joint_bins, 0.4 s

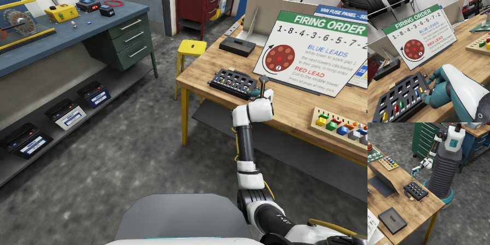R joints 20 7 99 -25 -57 103, 616 -340 68, 84 19 -50, 22 -98 0, 16, tips 15 24 124, 16 68 125, 6 44 74, -10 40 66, -22 39 60. Torso joints 301. Base. Camera 102 -4 531, 59 -1 -81, -1 -100 0

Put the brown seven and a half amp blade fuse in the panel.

126 126 117 122 141 136 45 128 128 128 128 128 128 128 128 128 128 128 128 128 128 128 128 128 128 128
